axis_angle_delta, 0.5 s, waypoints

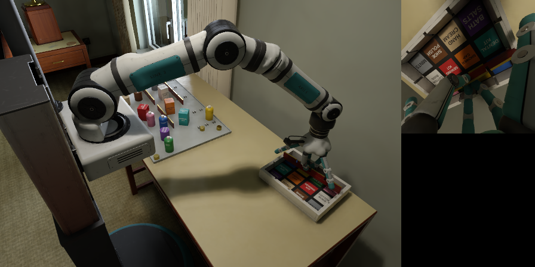R 661 -312 71, -4 -5 -100, 100 7 -4, 5, tips 0 -6 146, 114 -37 128, 7 10 146, -7 10 146, -114 -37 128. Base. Camera -44 -661 799, 43 64 -64, 83 -55 0

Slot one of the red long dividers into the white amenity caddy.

position: -0.2 -0.1 -0.5; rotation: 0.99 0.16 -0.01 1.4; gripper: 0.0; thumb: 0.0 0.8 -0.5; index: 0.0 0.0 0.0; middle: -0.4 -0.7 -0.4; ring: 0.4 -0.7 -0.4; little: 0.0 0.0 0.0
base: 0.0 0.0 0.0
